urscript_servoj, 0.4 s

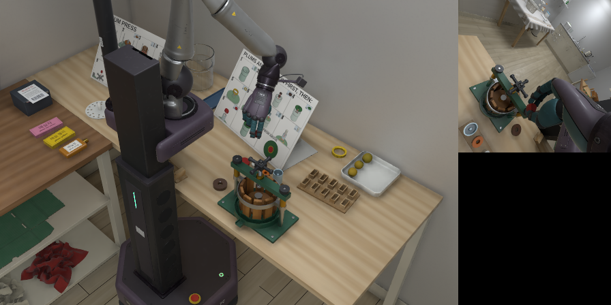R joints 44 10 -5 125 -37 68 127, 150 -275 296, -6 8 -100, -92 -38 3, 13, tips 15 32 124, 24 59 126, 7 60 125, -10 43 56, -22 42 51. Torso joints 747. Base. Camera -848 -1060 1391, 54 49 -68, 68 -73 1
servoj([0.7719, 0.1752, -0.0942, 2.1810, -0.6438, 1.1936, 2.2212])
rq_move(221)
set_thumb([0.015, 0.032, 0.124])
set_index([0.024, 0.059, 0.126])
set_middle([0.007, 0.060, 0.125])
set_ring([-0.010, 0.043, 0.056])
set_little([-0.022, 0.042, 0.051])
set_torso([0.747])
set_base([0.000, 0.000, 0.0000])

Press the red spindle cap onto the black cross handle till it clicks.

servoj([0.9618, 0.3465, -0.1708, 2.0476, -0.6414, 1.1426, 2.2134])
rq_move(255)
set_thumb([0.018, 0.054, 0.116])
set_index([0.021, 0.047, 0.121])
set_middle([0.006, 0.049, 0.120])
set_little([-0.021, 0.042, 0.050])
set_base([0.000, 0.000, -0.0001])
